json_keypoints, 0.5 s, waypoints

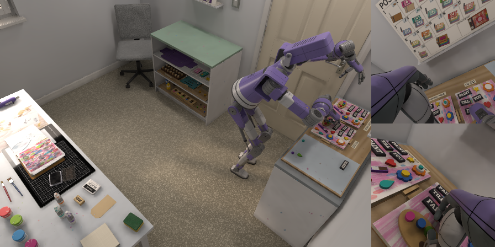R 495 104 46, 0 0 -100, 100 6 0, 12, tips 18 28 107, 17 66 107, 7 43 74, -10 40 65. L 477 162 398, 0 0 -100, -100 0 0, 96, tips 15 12 123, 21 -106 124, 4 -106 125, -13 -107 122. Base. Camera 321 -1618 1440, -37 59 -72, 84 54 1
{"right": {"points": [495.4, 103.7, 166.5, 479.5, 102.8, 46.5, 511.2, 104.6, 46.5], "thumb": [17.7, 27.9, 107.2], "index": [17.5, 65.8, 107.2], "middle": [6.6, 43.3, 73.6], "ring": [-9.7, 39.9, 65.5]}, "left": {"points": [476.8, 161.9, 518.4, 418.8, 162.1, 398.4, 534.8, 162.2, 398.4], "thumb": [15.1, 12.0, 123.1], "index": [21.1, -105.7, 124.2], "middle": [4.0, -106.2, 125.3], "ring": [-12.5, -106.9, 121.5]}, "base": [0.0, 0.0, 0.000]}

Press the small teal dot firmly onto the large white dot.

{"right": {"points": [453.5, 12.9, 188.5, 437.9, 9.7, 68.5, 469.2, 15.8, 68.5], "thumb": [17.6, 27.5, 107.6], "index": [17.4, 65.7, 107.2], "middle": [6.6, 43.2, 73.5], "ring": [-9.8, 40.3, 64.8]}, "left": {"points": [476.0, 161.5, 517.8, 418.0, 161.3, 397.8, 534.0, 161.5, 397.8]}, "base": [0.0, -0.4, 0.001]}
